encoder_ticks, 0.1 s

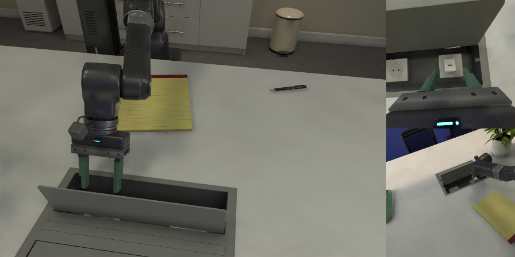R joints 78 61 44 -7 50 15, 141 -783 766, 0 -42 -91, -100 0 0, 62. Torso joints 280. Camera 388 -1189 1290, -9 77 -64, 99 14 3
2934,2748,2553,1972,2615,2223,62,280

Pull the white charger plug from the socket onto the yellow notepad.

2936,2775,2529,1973,2610,2222,62,280
